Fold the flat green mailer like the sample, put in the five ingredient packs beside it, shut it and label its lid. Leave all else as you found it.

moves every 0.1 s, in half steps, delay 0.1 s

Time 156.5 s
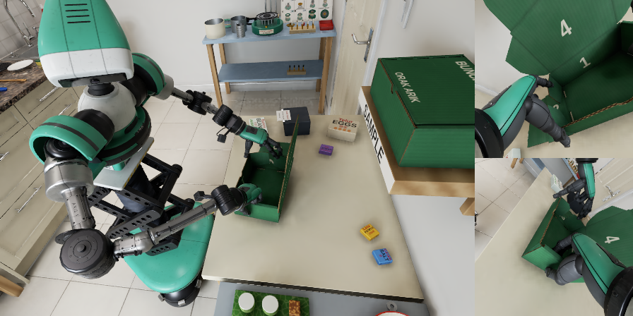C544 R488680381518598502533492594015t516528624i522558623m507559623r489544557l478542551e400627318 L502672434519598495405520524096t513523618i521396625m507385623r490460566l479461559e435657516

R500502500492494503500
R502504502481484506500
R502506504473478509500
R503506506473478509500i500499500
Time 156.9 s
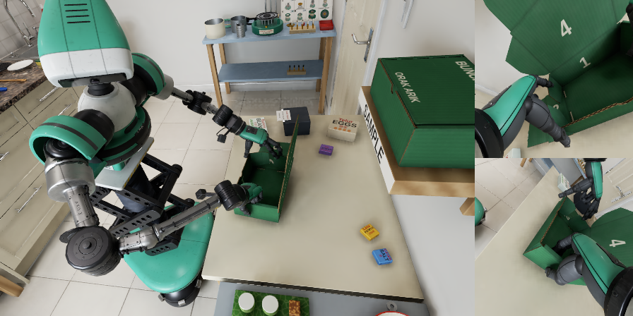C544 R488680381515599492523505597017t516528623i522559623m507561623r490543556l477542551e405626320 L502672434519598495405520524096t513523618i521396625m507385623r490460566l479461559e435657516

R502506504473482507500
R500510502475488507500t499500501i501505502m499503502r500497510l502497508
R500514502476492505500t500506499i501502501m499501501r500498509l502497507
R500514502476492505500t500512498i500499500m499497500r500500503l501499503
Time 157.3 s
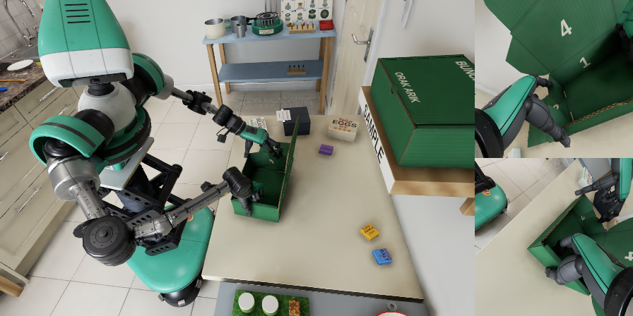C544 R488682381511596475513524596019t516529624i523562625m506563624r490540564l479539557e412625325 L502672434519598495405520524096t513523618i521396625m507385623r490460566l479461559e435657516

R500510502482494504500t499500501i501502501m500502501r500500502l500500502
R500506502r500500502
R500506502498500500500i501503501r500500502
Rr500500501
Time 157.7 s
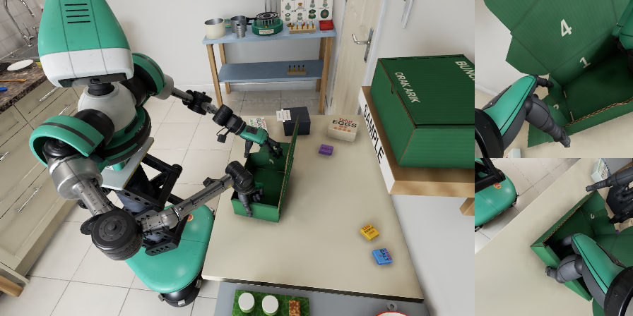C544 R488683381510594467510532594021t515529625i524565626m506564625r490541565l479539559e415624327 L502672434519598495405520524096t513523618i521396625m507385623r490460566l479461559e435657516

Ri500501499
R500500500t500502500i500498499m500498500
Rm500495500
Ri500499500
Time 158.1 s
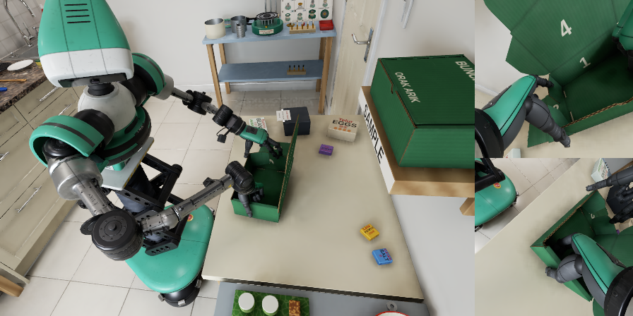C544 R488683381511594467510532594020t515529625i524565625m506562625r490540566l479539559e414624327 L502672434519598495405520524096t513523618i521396625m507385623r490460566l479461559e434657516

Rm500495500
Rm500495500
Rt500506498i499498499m500498499
Rt502520494i499491498m500493496r500500498l500500498
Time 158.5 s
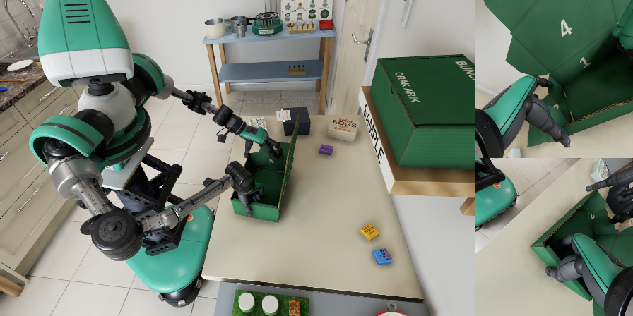C544 R488683381511594468510531594017t515530625i524565625m506558626r490540566l479539559e414624327 L502672434519598495405520524096t513523618i521396625m507385623r490460566l479461559e434657516

Rt503531487i498486495m499488493r500500497
Rt504533485i498485495m499485492r500500497l501500497
Rt503528486r500500497
R502498500t503529486i498487495m499486492r500500497l501501497
